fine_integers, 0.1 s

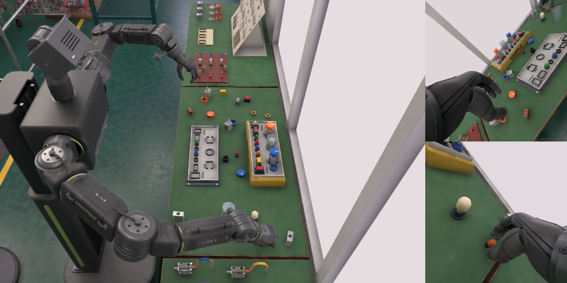R 662 -274 25, 0 0 -100, 94 34 0, 26, tips 13 20 104, 20 58 105, 5 58 105, -8 34 56, -18 33 50. L 391 356 191, 0 0 -100, -97 26 0, 28, tips 13 -19 105, 20 -60 105, 5 -60 105, -8 -34 55, -18 -32 50. Base. Camera 498 -819 1090, 0 68 -74, 100 1 1
66171,-27438,2543,-17998,-25744,-41,2587,1254,1982,10415,1958,5850,10539,502,5809,10518,-818,3394,5570,-1803,3280,5045,39112,35609,19148,19104,-24916,-41,2792,1261,-1913,10459,2017,-5974,10535,511,-5957,10492,-795,-3399,5498,-1784,-3238,4967,0,0,0

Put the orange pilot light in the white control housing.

66185,-27464,2544,-18000,-25739,-39,2077,1254,2282,10415,1958,5450,10539,502,5409,10518,-821,3381,5582,-1761,3263,5011,39117,35612,19139,19102,-24915,-40,2802,1268,-1875,10491,2012,-6004,10553,499,-6036,10564,-796,-3401,5512,-1742,-3241,4909,-5,3,0
